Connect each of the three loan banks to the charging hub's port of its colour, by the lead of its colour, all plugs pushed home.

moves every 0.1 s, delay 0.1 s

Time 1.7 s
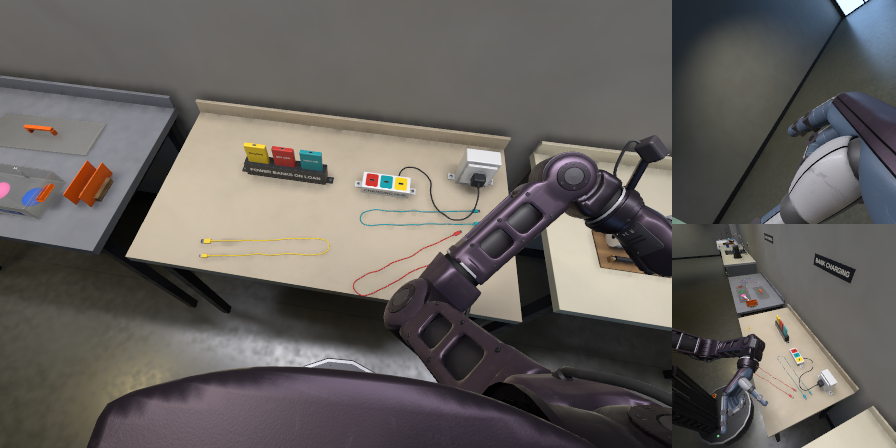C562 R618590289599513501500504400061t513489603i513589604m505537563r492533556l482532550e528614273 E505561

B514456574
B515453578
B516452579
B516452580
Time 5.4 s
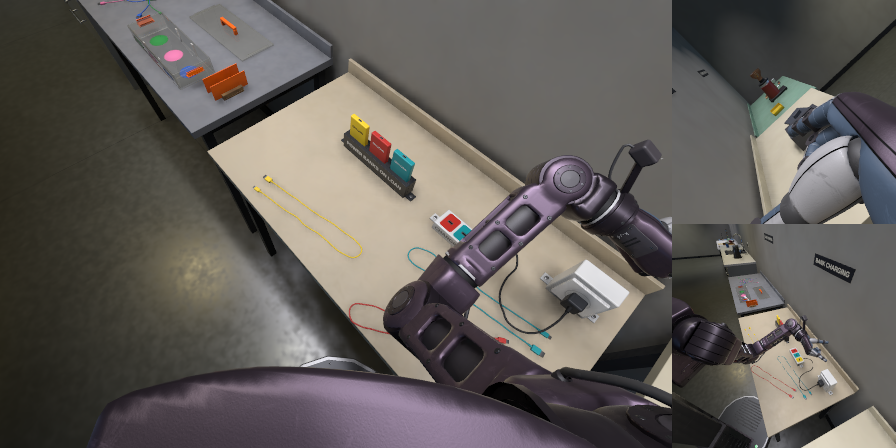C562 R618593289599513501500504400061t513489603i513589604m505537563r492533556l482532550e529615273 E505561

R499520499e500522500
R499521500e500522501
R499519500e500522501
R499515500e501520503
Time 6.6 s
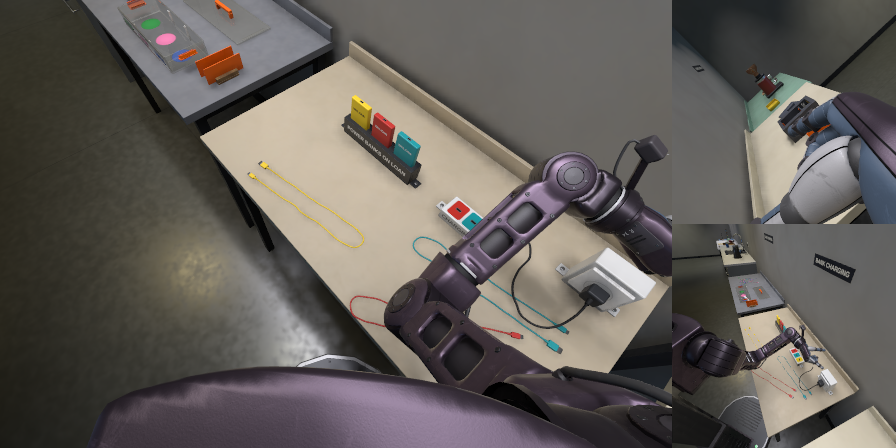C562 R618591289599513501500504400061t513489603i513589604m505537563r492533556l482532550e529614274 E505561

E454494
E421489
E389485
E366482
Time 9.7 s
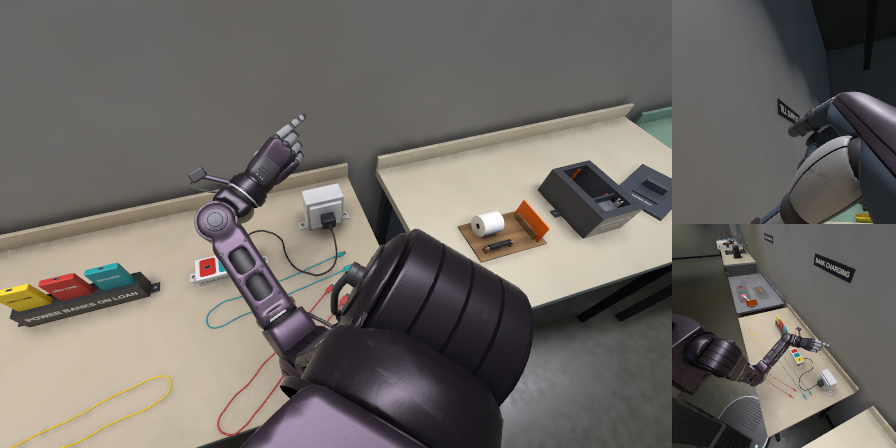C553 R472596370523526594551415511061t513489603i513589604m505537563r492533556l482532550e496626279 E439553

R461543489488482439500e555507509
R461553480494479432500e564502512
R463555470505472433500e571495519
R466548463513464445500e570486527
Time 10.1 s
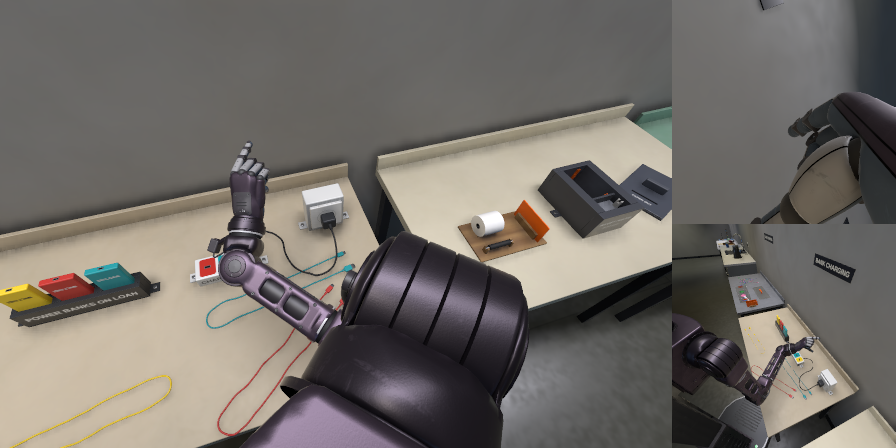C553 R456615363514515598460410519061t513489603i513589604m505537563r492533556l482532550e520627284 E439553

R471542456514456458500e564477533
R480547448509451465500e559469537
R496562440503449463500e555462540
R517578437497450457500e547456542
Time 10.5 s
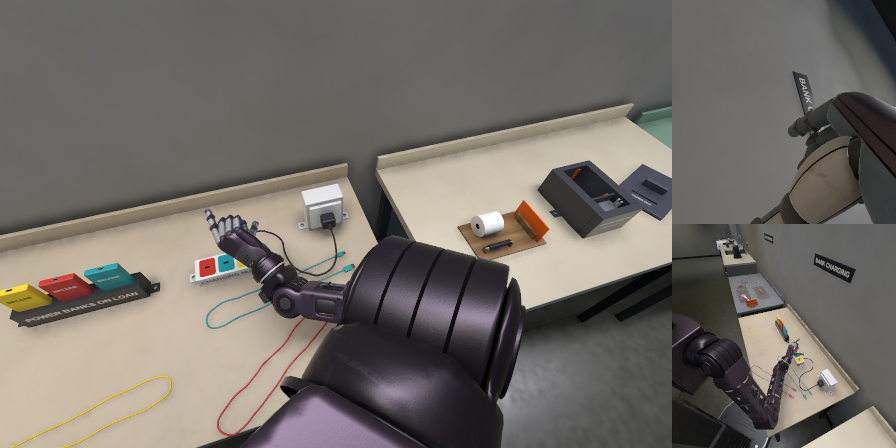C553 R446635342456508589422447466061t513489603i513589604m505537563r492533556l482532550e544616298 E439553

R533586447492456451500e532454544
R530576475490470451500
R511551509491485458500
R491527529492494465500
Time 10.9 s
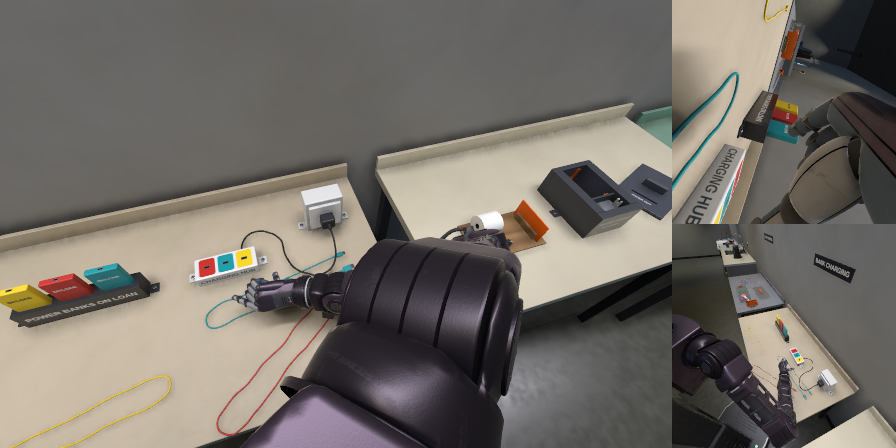C553 R455664329439548563425488435061t513489603i513589604m505537563r492533556l482532550e551604310 E439553

R483512531492496469500e468489532
R482505519491494470500
R483503495492487472500
R485504470493479475500e462493521
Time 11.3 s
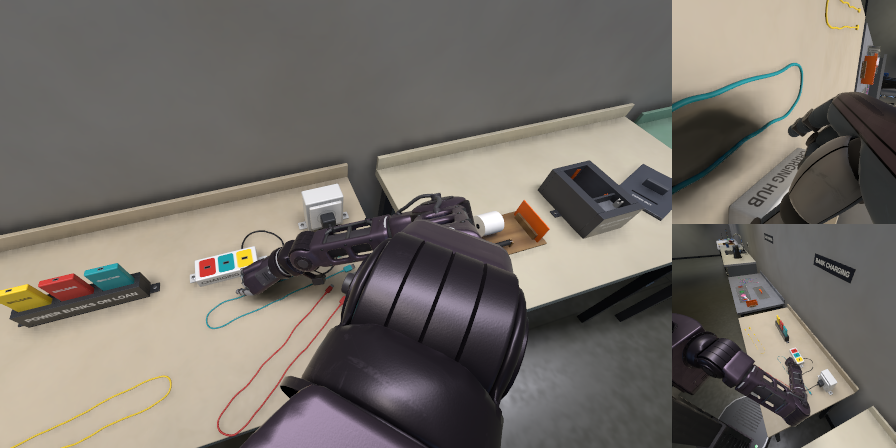C553 R450671337463579549433515427061t513489603i513589604m505537563r492533556l482532550e536599324 E439553

R489505455495473477500e462493518
R496503455497471478500e462491516
R504501463499471478500e463487515
R512498471501470478500e465484514
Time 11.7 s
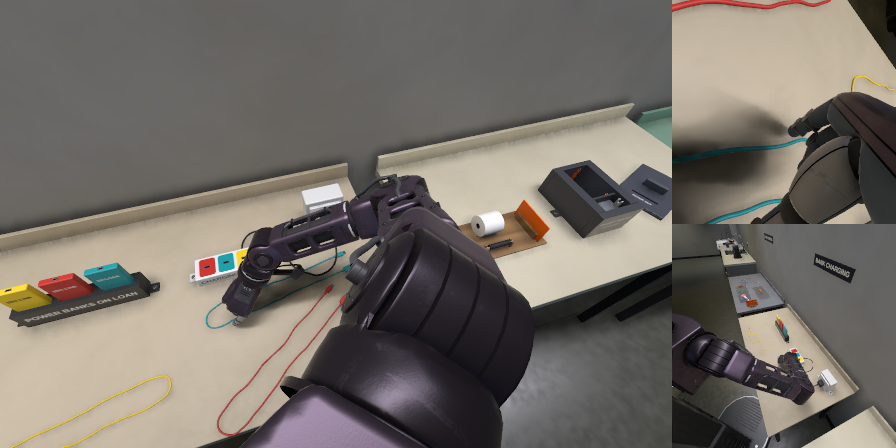C553 R448673322473590535467525409061t513489603i513589604m505537563r492533556l482532550e525597329 E439553

R518496479501471479500e469483512
R523495483501472480500e472484510
R526497484502473482500e475485508
R528499486502474484500e477486506
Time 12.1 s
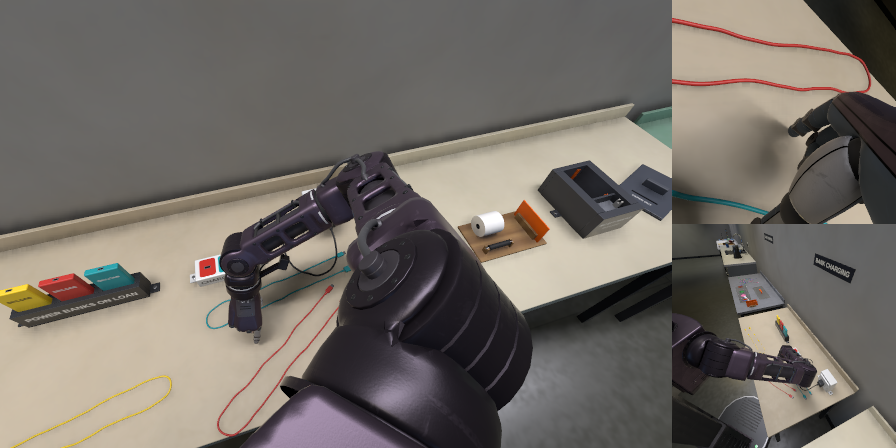C553 R456671314487595529514531406061t513489603i513589604m505537563r492533556l482532550e512590335 E439553

R529500489501476485500e480486505
R531499494501478485500e482486505
R531497499501479486500e484485505
R530495504501481486500e486486504
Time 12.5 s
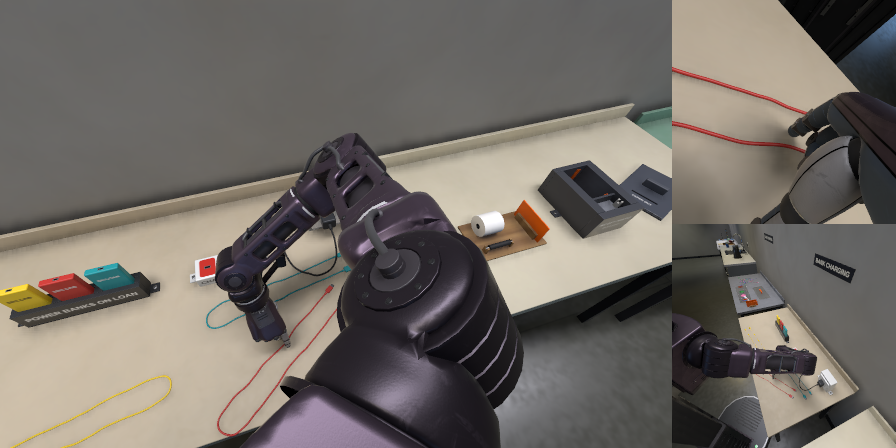C553 R469671311498596529550526417061t513489603i513589604m505537563r492533556l482532550e504584337 E439553

R530494508501483486500e487486503
R529492510502485487500e489486503
R526491511502487488500e490487503
R524490511502489488500e492487503
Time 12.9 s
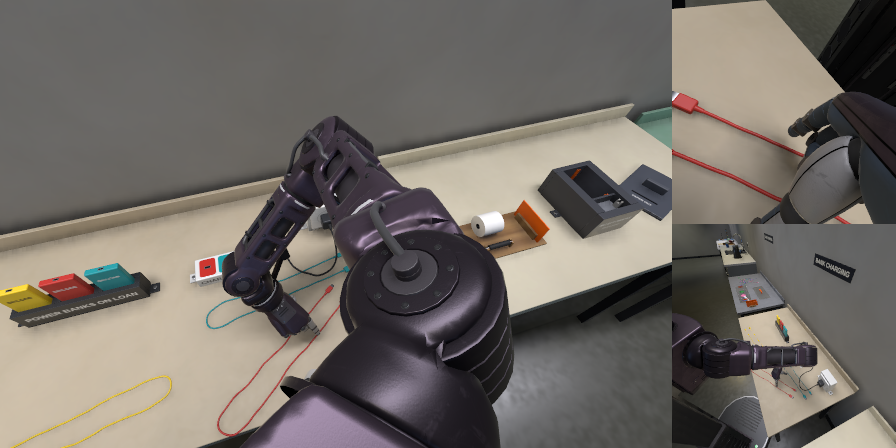C553 R483668316509594532573515434061t513489603i513589604m505537563r492533556l482532550e498577339 E439553

R522490512502490489500e492489502
R519490511501492490500e494489502
R517491511501494491500e495492501
R514492509501495493500e496492501
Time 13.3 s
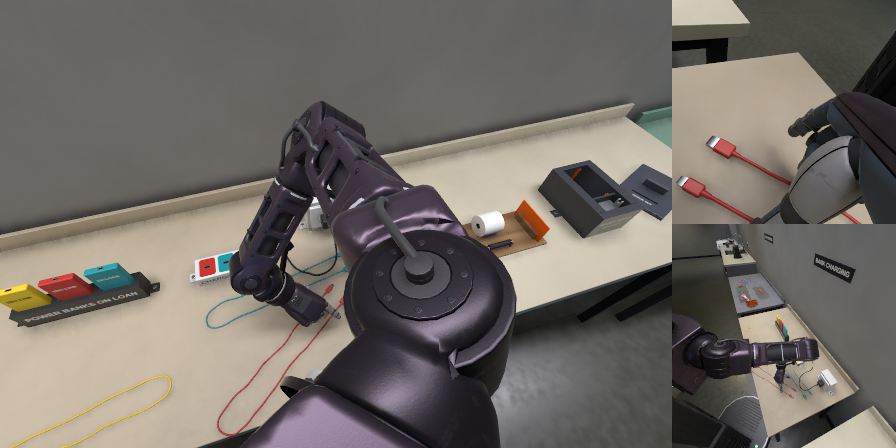C553 R492664321519592535582505443061t513489603i513589604m505537563r492533556l482532550e495572340 E439553

R511493507501496494500e497493501
R508494505501497496500e497494501
R505496503501498497500e498498500
R502498501
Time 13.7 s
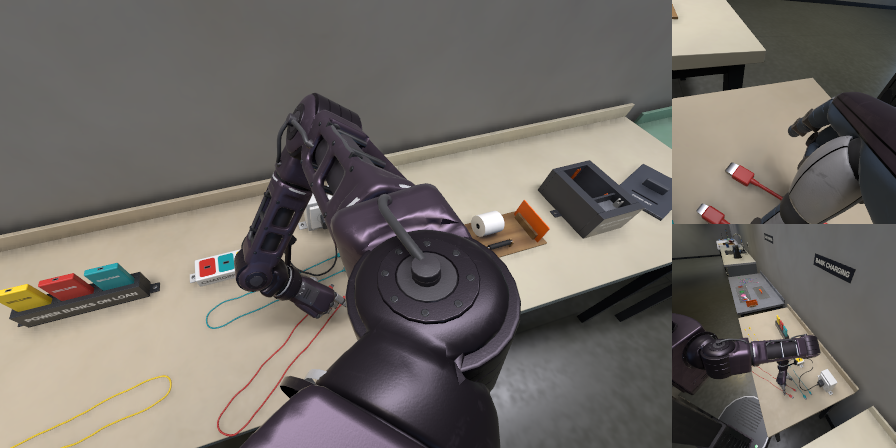C553 R495661324523590537585500447061t513489603i513589604m505537563r492533556l482532550e494570340 E439553

hold
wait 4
R500499498
hold
hold
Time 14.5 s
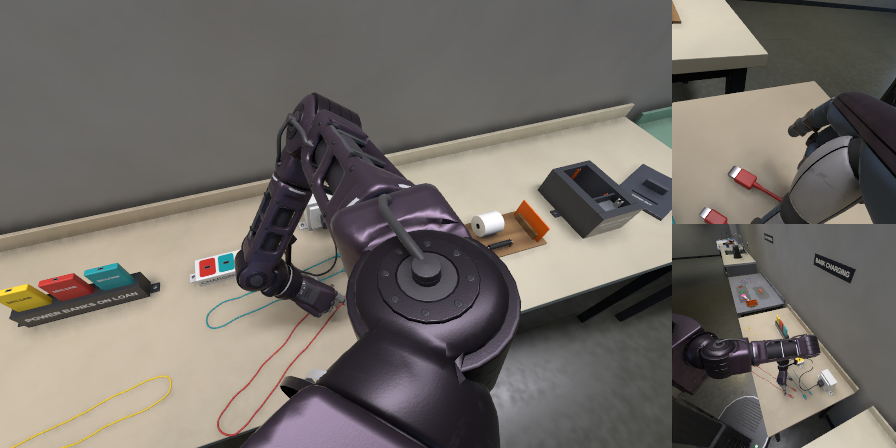C553 R496661324523590537585500447061t513489603i513589604m505537563r492533556l482532550e494570340 E439553

hold
R500501499t500508501i500492501
R501502499t500511497i500489497
R502504499t500512494i500486490
R502506499501501500500t500512488i500488487
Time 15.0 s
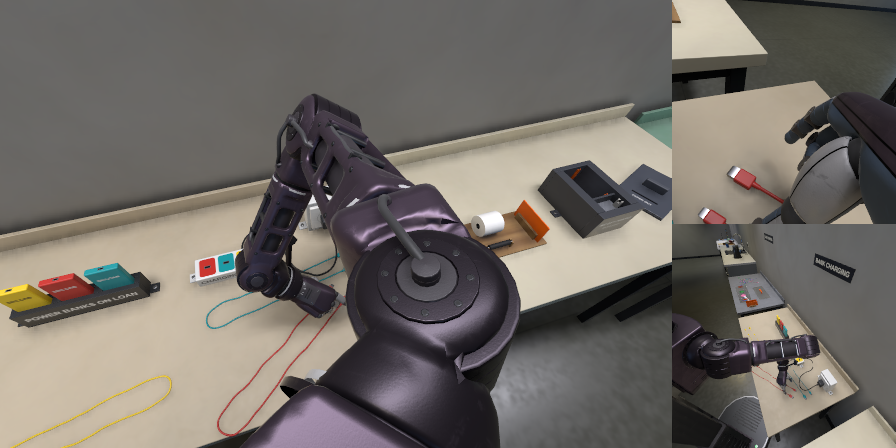C553 R496662324523590537585500447046t513499603i513578603m505537563r492533556l482532550e494570340 E439553

R502507500501502500500t500512489i500490490
R502507500500502500500t501511493i501490496
R502507499500502500500t501510497i501491499
R502507499t501506499i501495500
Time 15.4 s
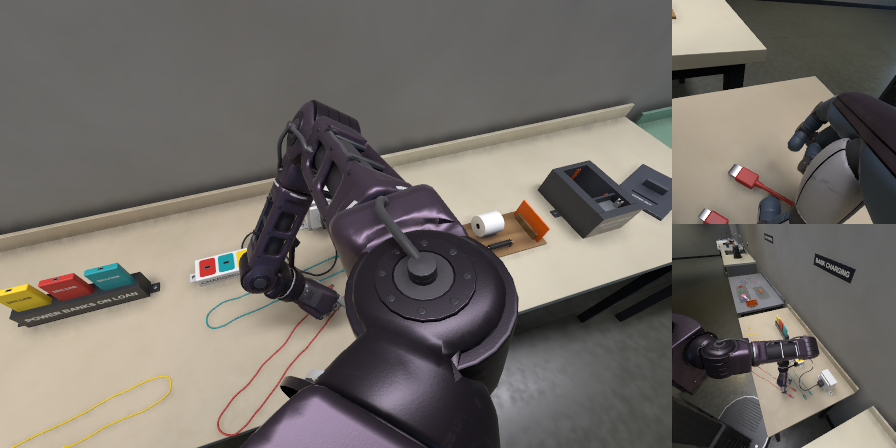C553 R497665324524590537584500445022t514515591i514562591m505537563r492533556l482532550e494573339 E439553

R502507499500501500500i500497500
R503507499500502500500
R503508499
R502507500500502500500t500502500
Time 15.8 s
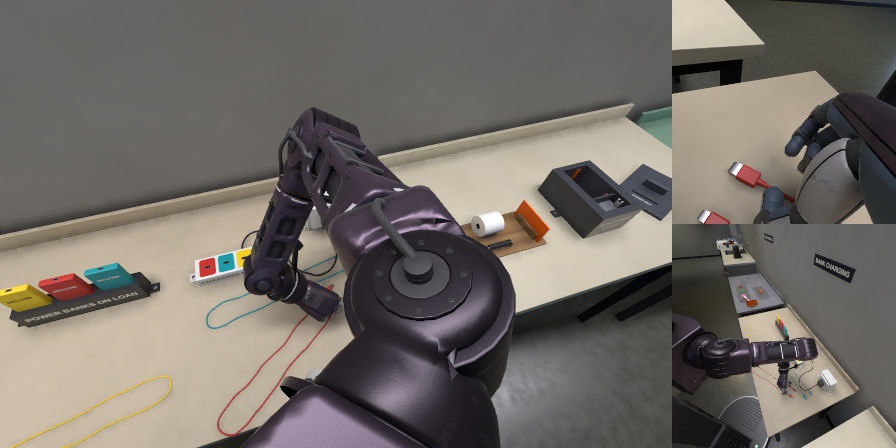C553 R498668324525590536582500443017t514518591i514559591m505537563r492533556l482532550e494575339 E439553

R502507500t500503499i501495498m500500499r500501499l500500499
R502507499500502500500t500501500i500499500m500500499r500501500l500501500
R502507499t500505498i501495498r500500499l500500499
R503507499500501500500t500499500i500502501m500500501r500500501l500500501
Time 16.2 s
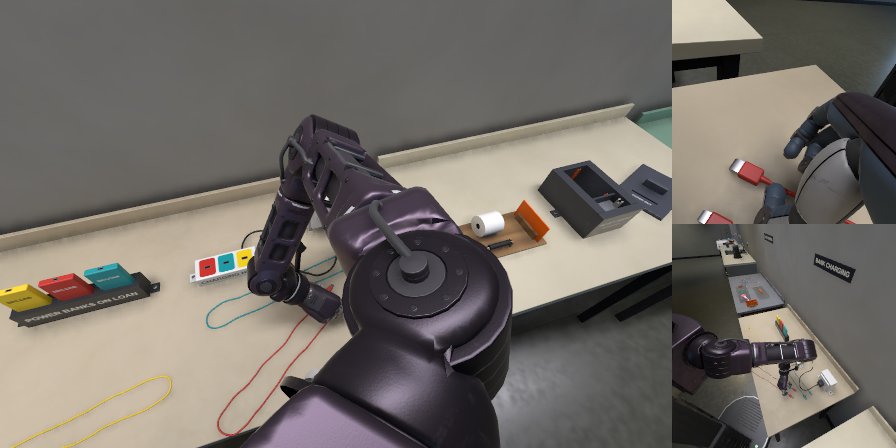C553 R499672324526590536581500441013t514521590i514556591m505537562r492534555l482533550e494577338 E439553

R503507500500501500500
R502507500500502500500t500498501
R501505499
R501503499
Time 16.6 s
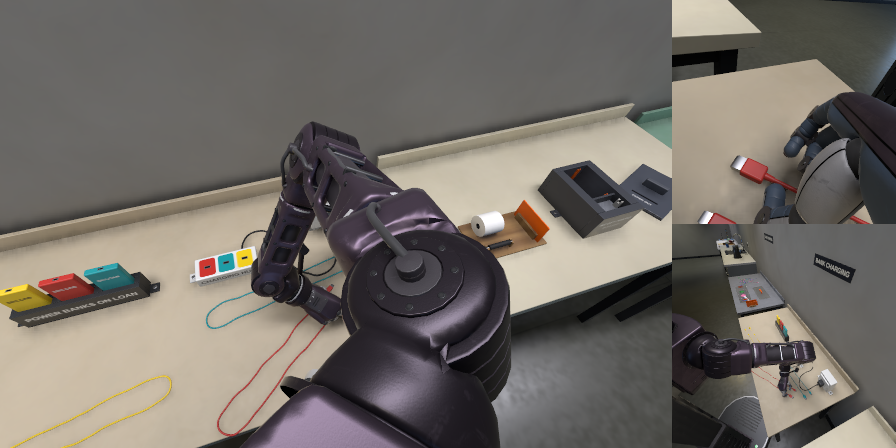C553 R500674324527590535580499440014t514520590i514558591m505537563r492534556l482533550e494579337 E439553

hold
hold
hold
R502502500
R505506501501501501500
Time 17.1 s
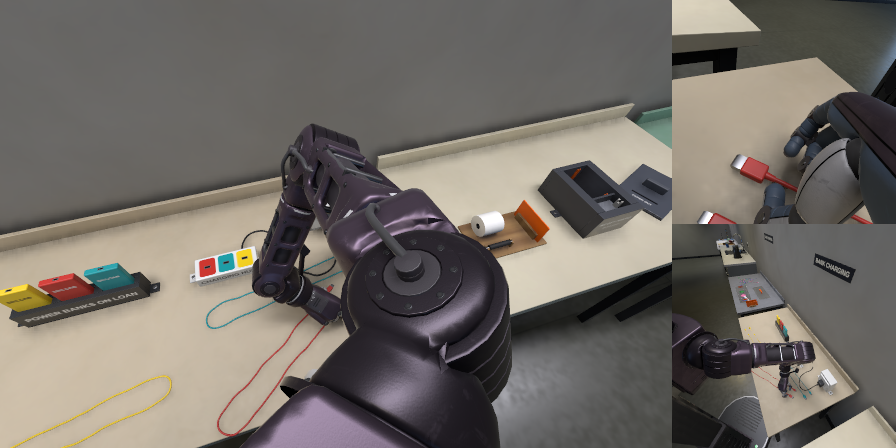C553 R500675324527590535580500440014t514520590i514558591m505537563r492534556l482533551e494580337 E439553

R508510502e510509499
R510512502
R508512502
R504511500500500500500
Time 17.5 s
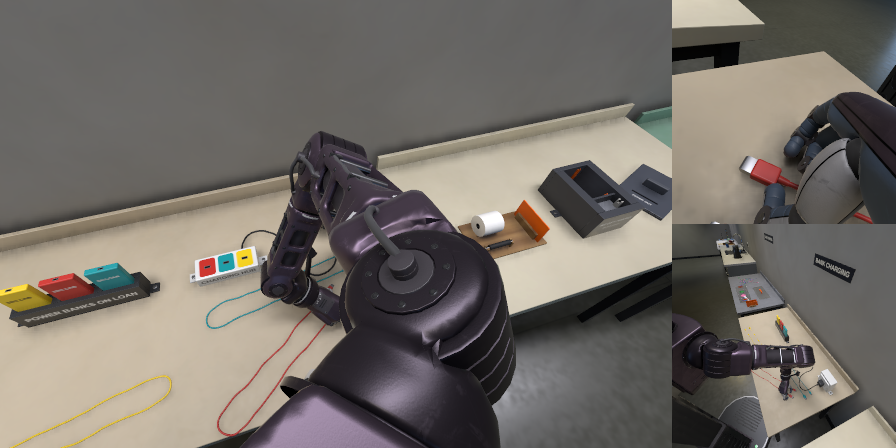C553 R503679325527590535579501439014t514520590i514558591m505537563r492534556l482533551e497582337 E439553

R501508499
R500507499i499501501
Rt498499501
hold
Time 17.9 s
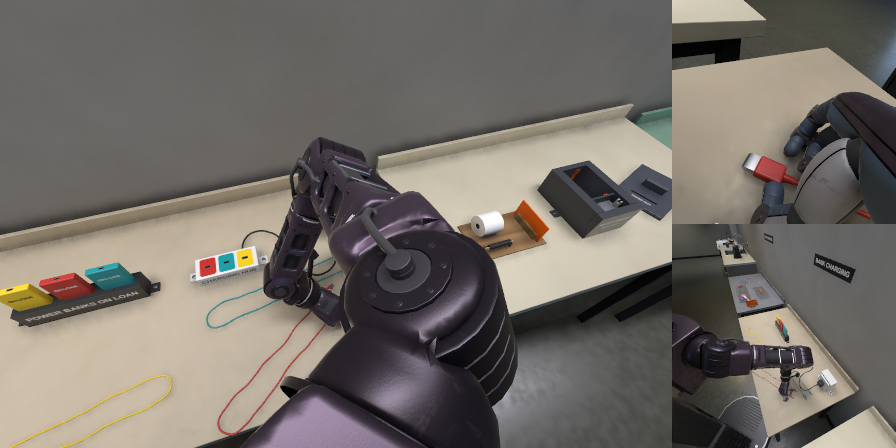C553 R504681326527590536579501439014t516521589i515557590m505537563r492534556l482533551e497584337 E439553

Rt497499502i498502503
Rt496499502i498503503
hold
Rt498504501i499497502
Ri500497502
Rt499504501
Rt499504501i500497502
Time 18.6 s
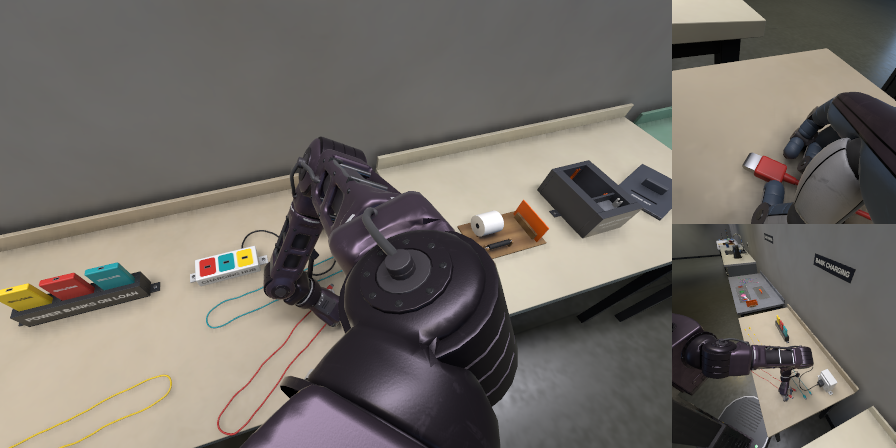C553 R504681326527590535579500439011t516522590i515556590m505537563r492534556l482533551e497584337 E439553

Ri500497502
Rt498499501
Ri500496501
hold
Ri499499502
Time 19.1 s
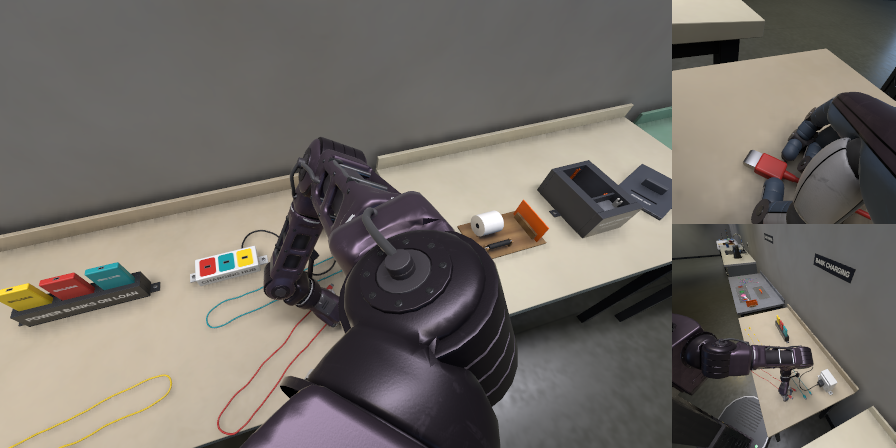C553 R504681326527590535579500439009t517523590i516553590m505537563r492534556l482533551e497584337 E439553

Rt499510497i501493497m500500498r500500498l500500499
Rt500520492i503485492m500500497l501500498
Rt501526486i504480486r500500497
R500504500m500500497l501500498
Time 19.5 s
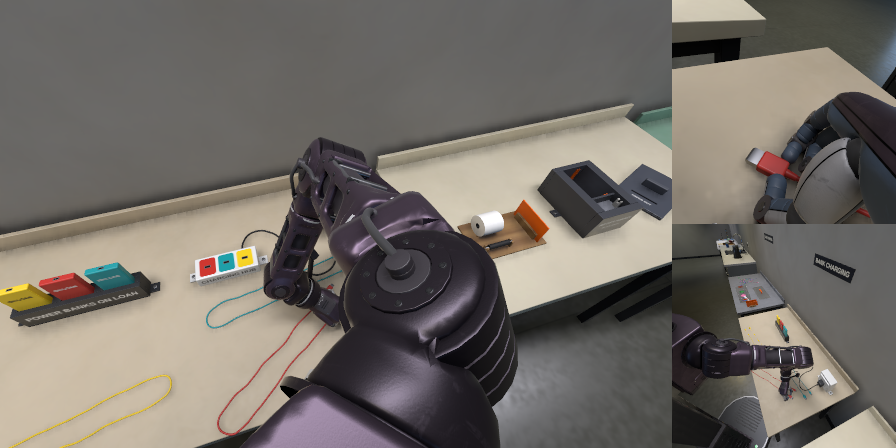C553 R504681326527590535579500439005t517526589i515550589m505537560r492534554l482533549e497584336 E439553

R500502500t502525486i505479487r500500498l501500498
R500498500500501501500m500500497r500500498
R499491500500502502500t501524484i504479485r500500498l500500498
R497483499501504504500
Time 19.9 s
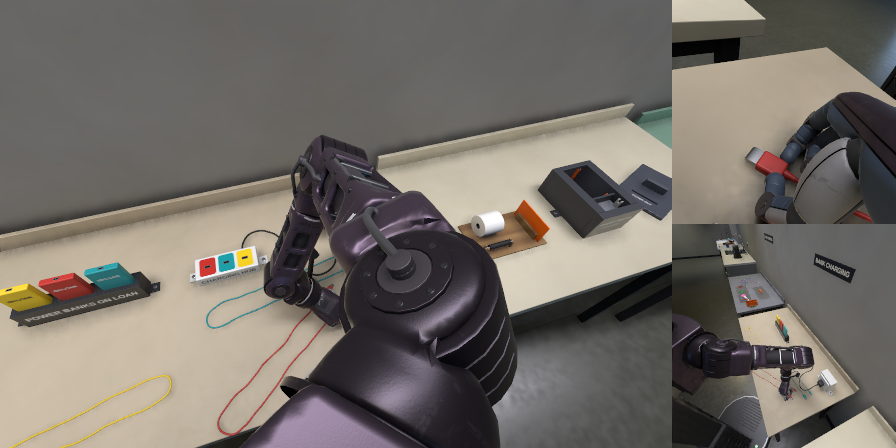C553 R504679325526590535578502438004t517527591i515550591m505537557r492534552l483533547e498582337 E439553

R493476496502507507500t500521486i504481486m500500498r500500498l500500498
R491473495502510510500t500516490i503485490m500500498r500500498e527478512
R489472495502511512500t499511493i502489493m500500498r500500498l500501498e532478511
R491476497501510511500m500500498r500501498
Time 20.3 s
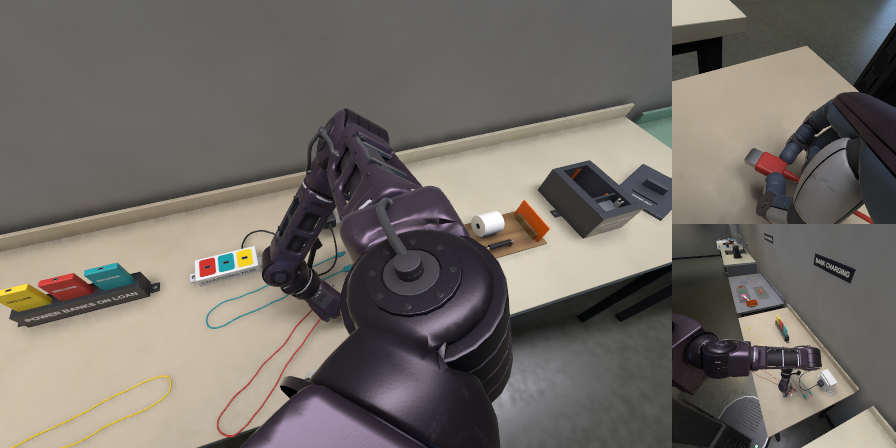C553 R500669324518592535569513429004t517527590i516550591m505537555r492533549l482533545e508574342 E439553

R493483498501507508500t500514491i502486490
R496490498501504504500t501514492i500487491m500501498r500501498l500501499
Rt501510495i499490493
Rr500501499
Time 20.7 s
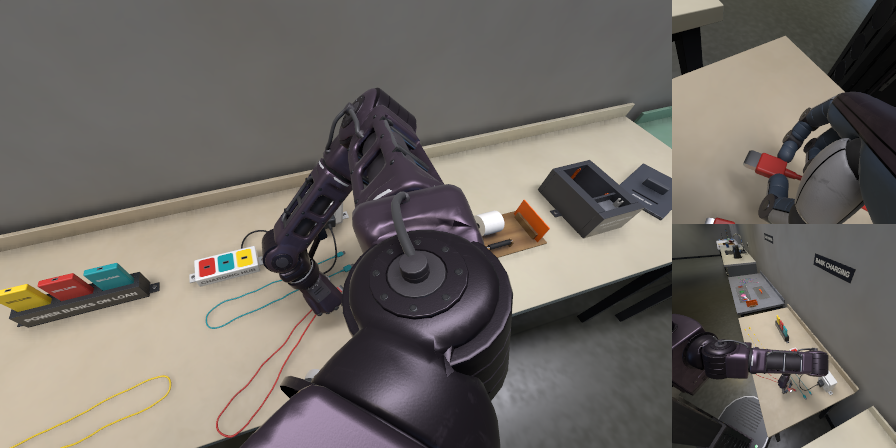C553 R498664324513593535563519425004t515527590i517550591m505537553r492535547l482534543e513570343 E439553

Rt502510495
Ri502490494r499501500
hold
hold
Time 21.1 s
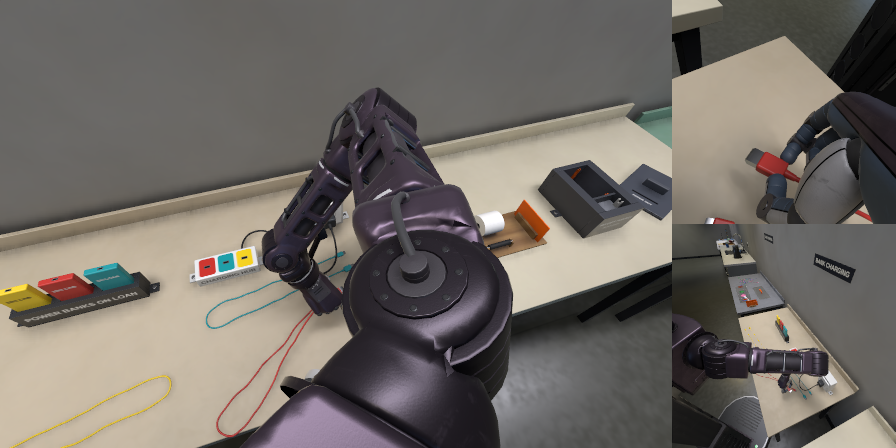C553 R498664324513593534563519425005t516527590i515550591m505538552r491536547l482535543e513570343 E439553

hold
B500501500
B499510500
B498525500
B497538500
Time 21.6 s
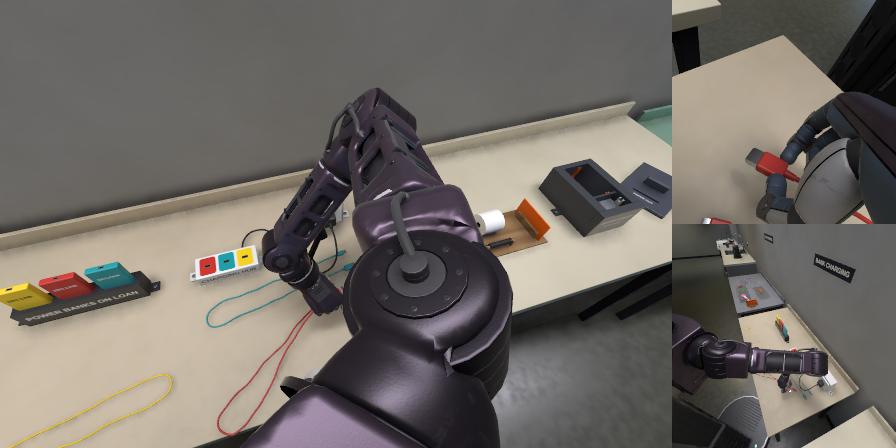C553 R497665322513593534563518425005t516527590i515550591m505538552r491536547l482535543e512570340 E439553

B496542501
B496537501
B498523500
hold
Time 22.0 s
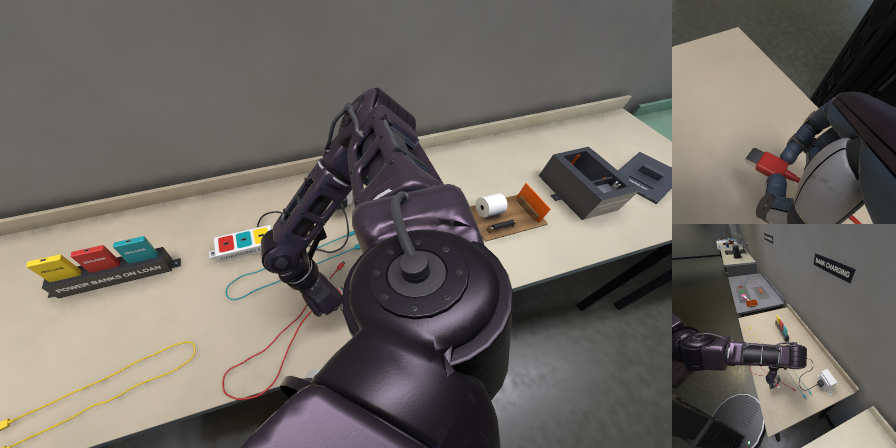C553 R499664325514593535563519425005t516527590i515550591m505538552r491536547l482535543e514570345 E439553

hold
hold
hold
hold
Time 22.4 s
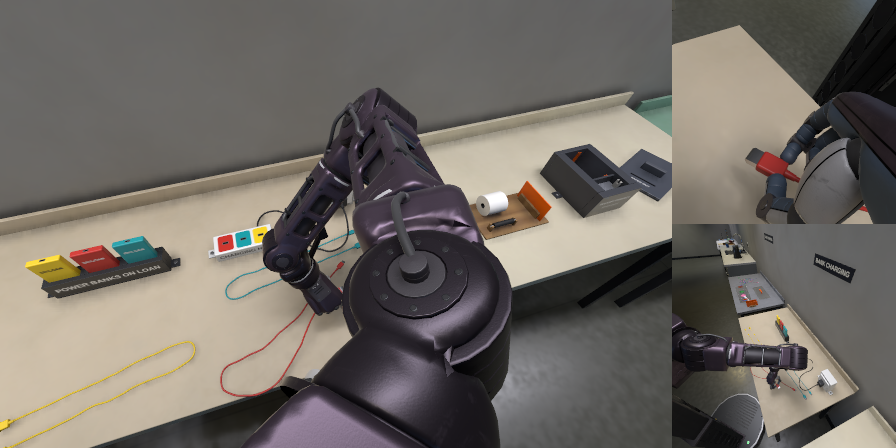C553 R498664323513593534563519425005t516527590i515550591m505538552r491536547l482535543e513570342 E439553

hold
hold
hold
hold
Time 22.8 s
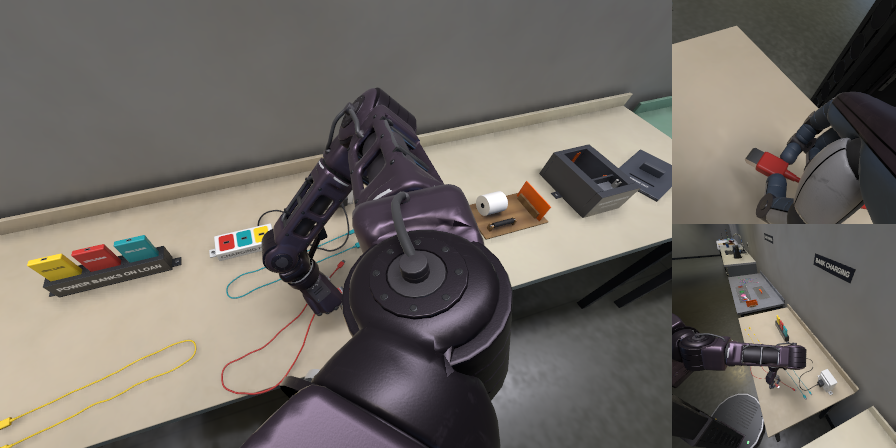C553 R498664324513593534563519425005t516527590i515550591m505538552r491536547l482535543e513570343 E439553

hold
R497499500501501502500
R494498502501503504500
R490497505501507507500
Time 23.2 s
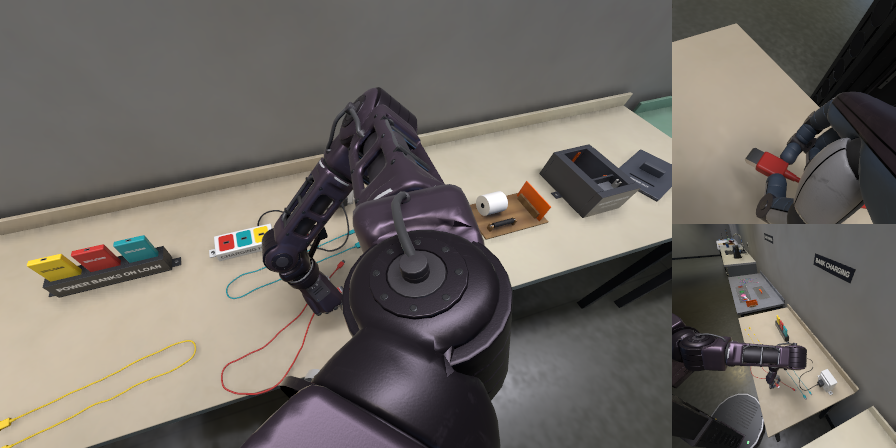C553 R497664324512593535562520424005t516527590i515550591m505538552r491536547l482535543e513570343 E439553

R485496507502510511500
R481495510503512514500
R478494511504514516500
R477494512504515517500
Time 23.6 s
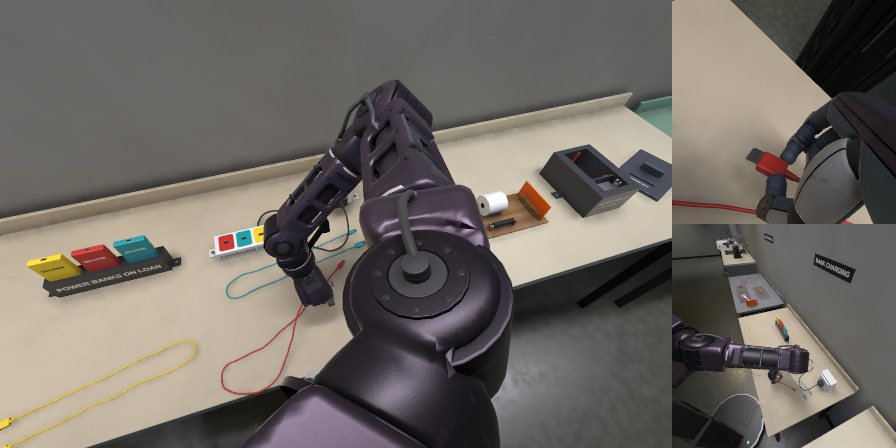C553 R491662328503593537546531417005t516527590i515550591m505538552r491536547l482535543e518567343 E439553

R477494512504515517500
R477494512503515517500
R477494511503515517500t501510496i502490494
R477495511504515517500
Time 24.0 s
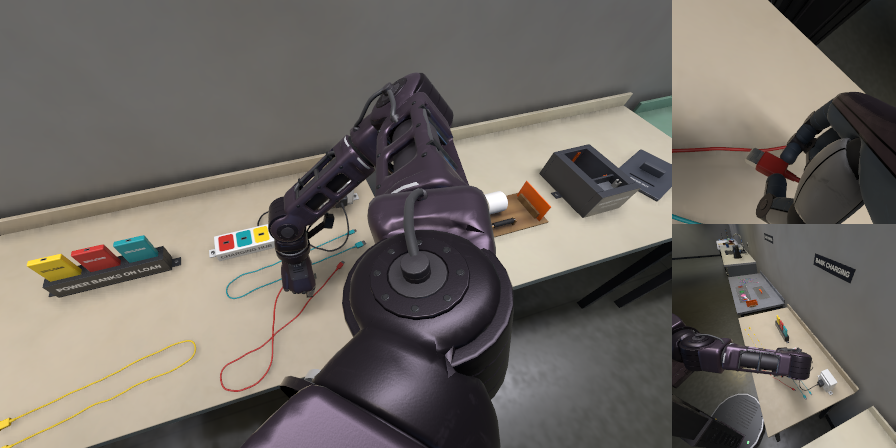C553 R481660333489590542518543412005t516527590i515550591m505538552r491536547l482535543e524565343 E439553

R476495511504515517500t501513495i502488493
R476495511504514517500t501514494i503487493
R476494511504514517500i500487492
R477494511503515517500t503514493i499486491
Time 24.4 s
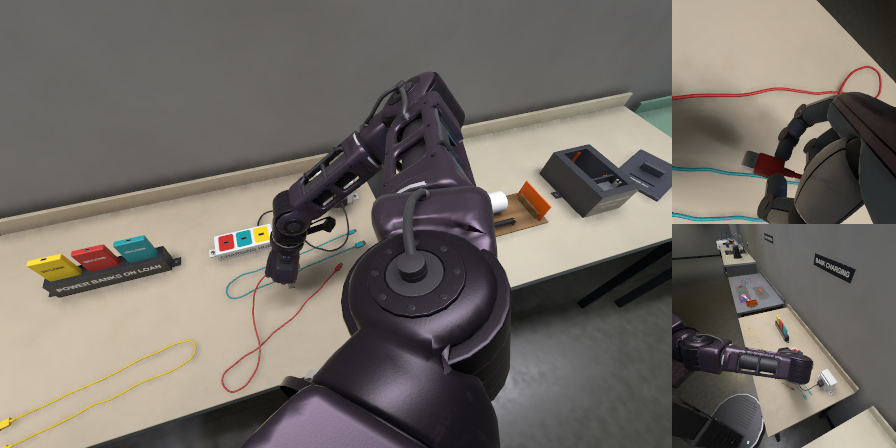C553 R470658338478583551488549414004t515527590i517550591m505538552r491536547l482535543e527564343 E439553

R477495511503515517500t503517491i503484489
R476495511504515517500t503519489i503482487
R476495511504515518500t502522487i505481486
R476495511504515518500t502524485i505479484
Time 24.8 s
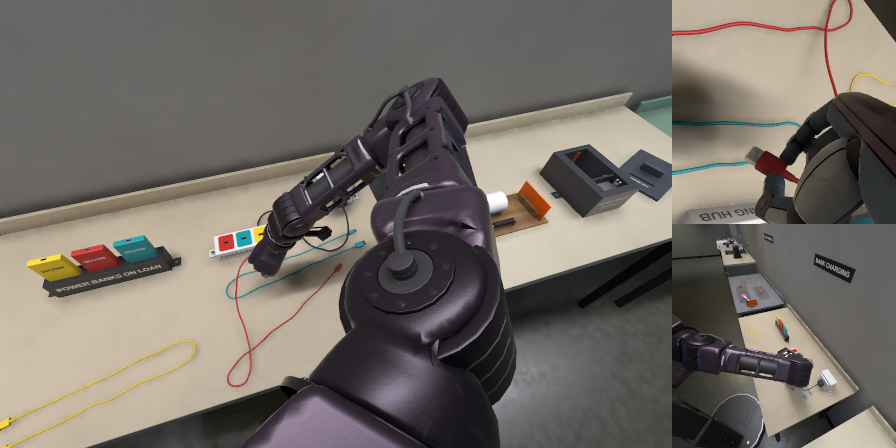C553 R460656344471575560459547422004t517527591i515550591m505538552r491536547l482535543e529566342 E439553

R475496511504515517500t503526482i506478481
R474497511504515517500
R473499512504515517500i506477481
R472501514504515517500
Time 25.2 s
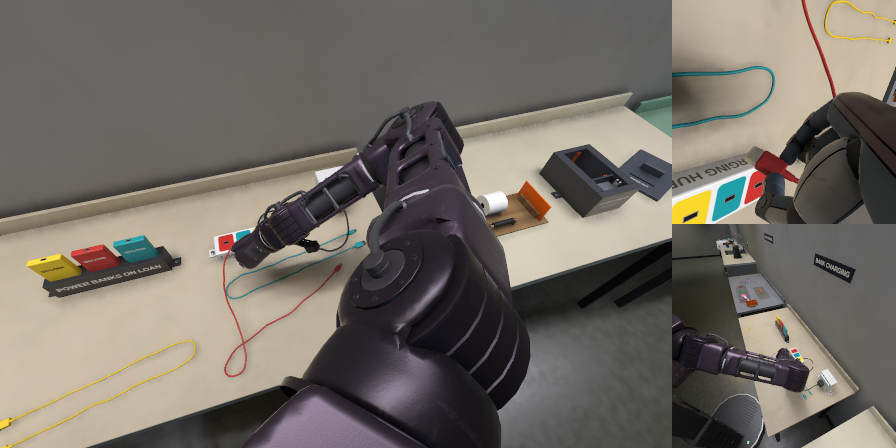C553 R450654349468564570433537436004t517527591i515550591m505538552r491536547l482535543e529573340 E439553

R470501514504515517500
R470502514504515517500
R470502514504515517500e486535484
R473502513504514516500e484532484
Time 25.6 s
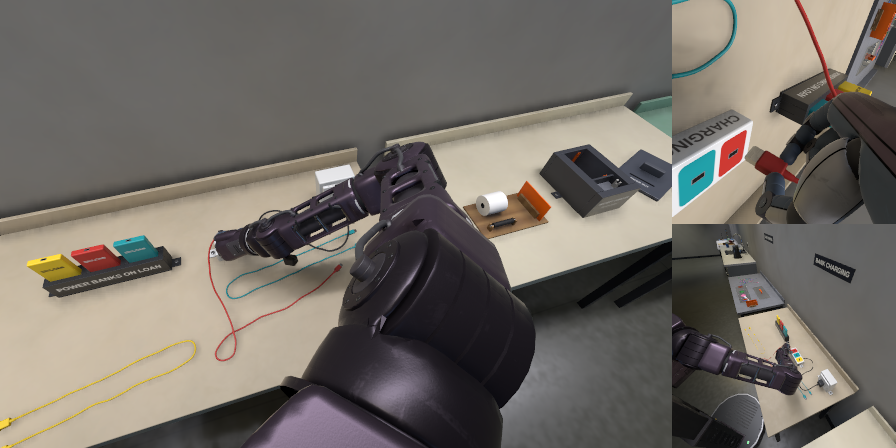C553 R438654356470553579414521453004t517527591i515550591m505538552r491536547l482535543e526586335 E439553

R476501510503512513500e485529484
R484502507503509509500t502527480i506476482e488522486
R490501504502506506500
Rt502526482i506477483
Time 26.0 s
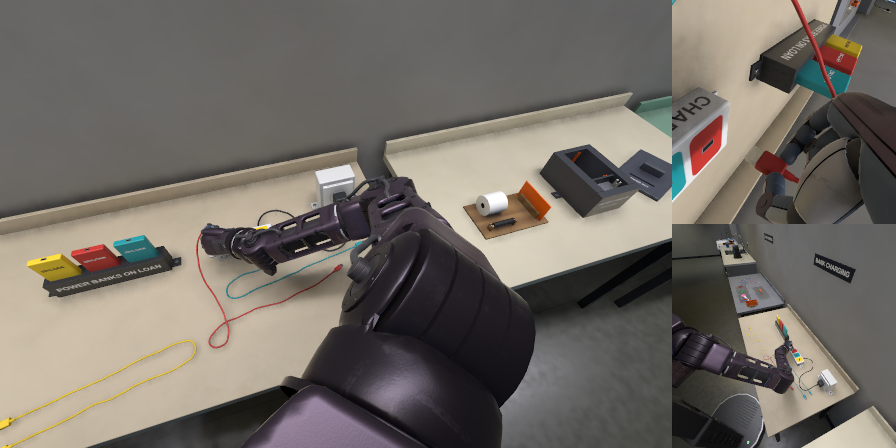C553 R430655360475545586405507468004t517528591i515550592m505538552r491536547l482535543e520599329 E439553

R498499499t501522485i505479486r500501499l500501499
Rt501518489i504482490m500501499
Rt500515491i503485492
hold
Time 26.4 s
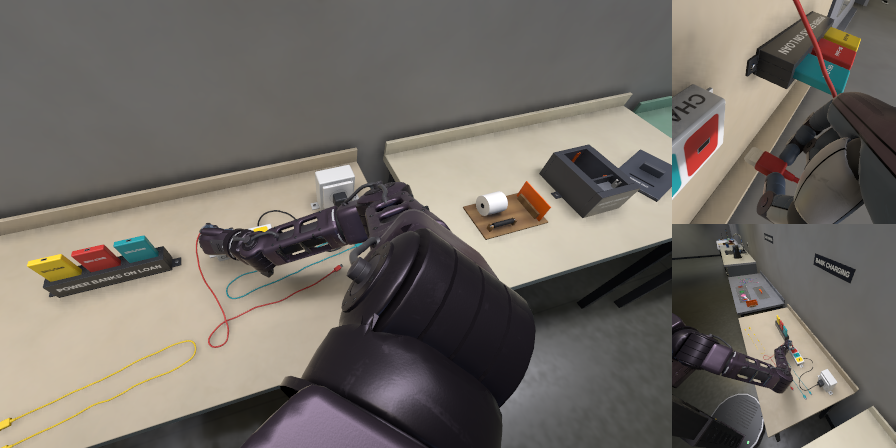C553 R429655360475544586405507469004t517528592i515550592m505538552r491536546l481536542e520599328 E439553

Rm500500501
hold
R499499500
hold
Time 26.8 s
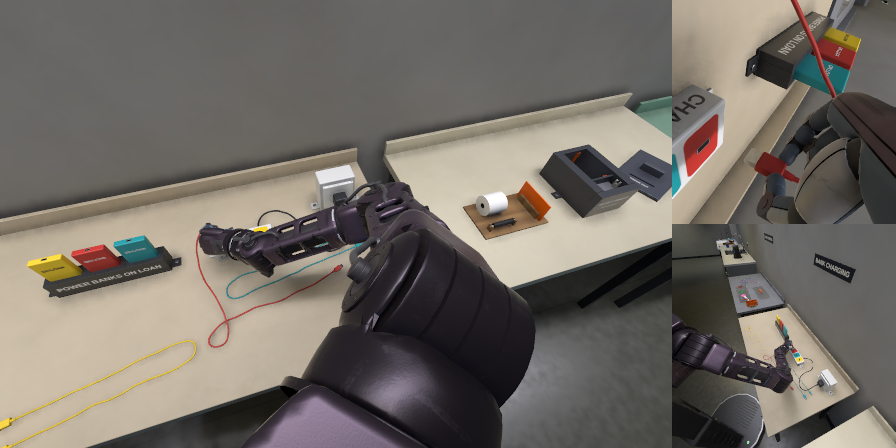C553 R429655361475544586405507469004t516527592i515550592m505539552r491536546l481536542e519599328 E439553

hold
hold
R499502501501499501500
R499505503502498502500
R498511506503495503500
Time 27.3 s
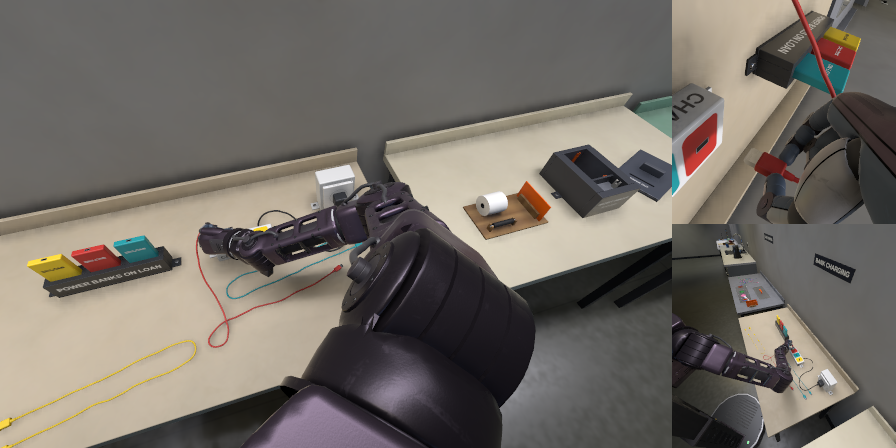C553 R429655361474544586405506468004t516527592i515550592m505539552r491536546l481536542e519599328 E439553

R498515507503494503500
R498515506503495502500
R499514504502496501500
R500510501
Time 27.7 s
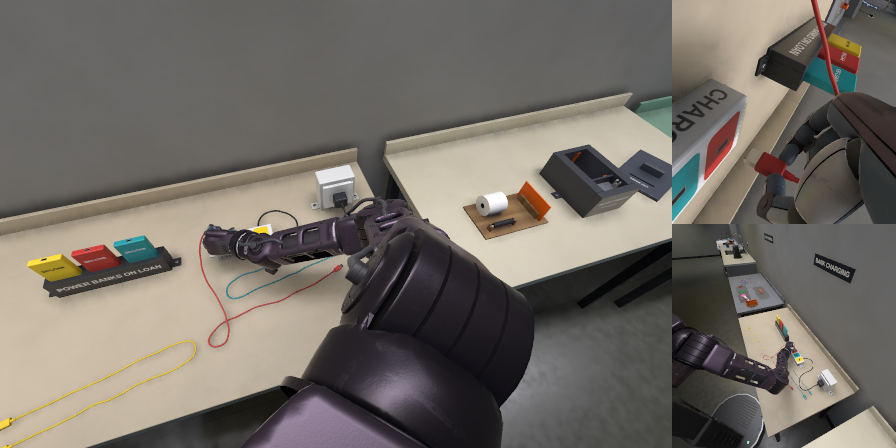C553 R428660364467539586407504462004t516527591i515550592m505539552r491536546l481536542e518605323 E439553

R501506500501499500500
hold
hold
hold
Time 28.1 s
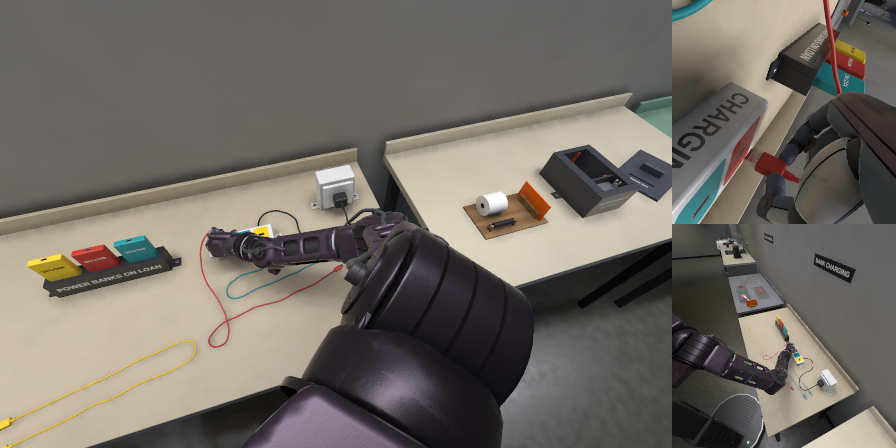C553 R428664365465538585408504460004t516527591i515550592m505539552r491536546l481536542e517608321 E439553

R500500499
R500501498
R500502498
R500502499
R500503499
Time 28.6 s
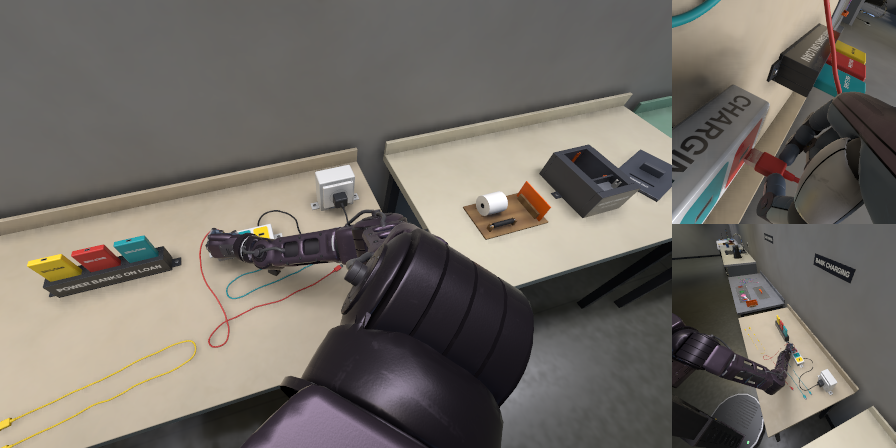C553 R428664364465538586408504460004t516527591i515550592m505539552r491536546l481536542e517608320 E439553

R500503499
hold
R500502499t501517490i503484490m500499500l500500501
Rt502519488i504482488
